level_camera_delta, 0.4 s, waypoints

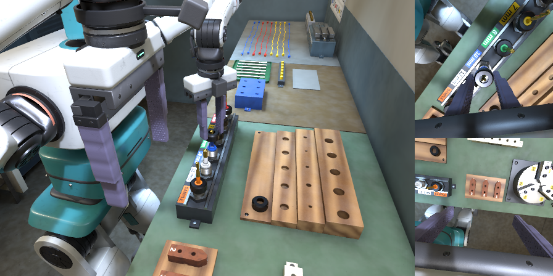R -97 253 313, 0 100 0, -25 0 -97, 128. L 3 434 660, 0 100 0, 82 0 57, 42. Base. Camera 581, -1 57 82, 100 2 0

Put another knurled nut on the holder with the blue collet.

R500500500 L500529500500479500491
